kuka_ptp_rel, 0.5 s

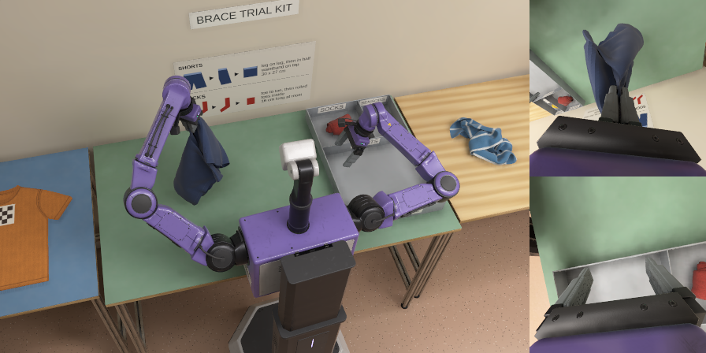R joints 153 93 47 122 82 113 -86, 383 -306 181, 4 42 -91, 100 -9 0, 94. L joints 141 47 84 84 -1 -142 60, 452 230 428, 18 -15 -97, 65 76 0, 7. Torso joints 646. Base. Camera -767 381 1770, 57 -19 -80, -30 -95 1

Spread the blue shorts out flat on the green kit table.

R: PTP_REL {A1 0.08, A2 -0.02, A3 0.08, A4 -0.02, A5 0.01, A6 0.15, A7 -0.03}
L: PTP_REL {A1 -0.54, A2 -0.91, A3 1.39, A4 -0.85, A5 0.91, A6 -1.49, A7 1.76}
L: GRIP(4.9)
SET_torso({t1 -0.9})
